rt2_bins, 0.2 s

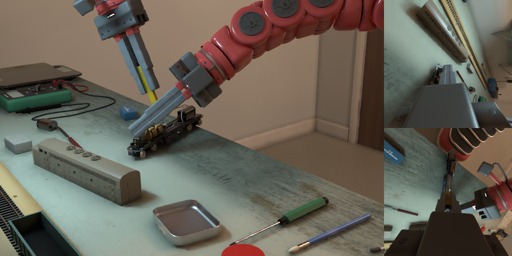R 592 -255 946, -18 34 -92, -40 83 39, 10. L 654 -185 899, 79 -22 -57, 43 -45 78, 0. Camera 991 447 1140, -54 -78 -32, -82 58 -3

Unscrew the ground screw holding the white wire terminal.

0 129 129 128 128 128 128 253 128 128 128 128 128 128 255
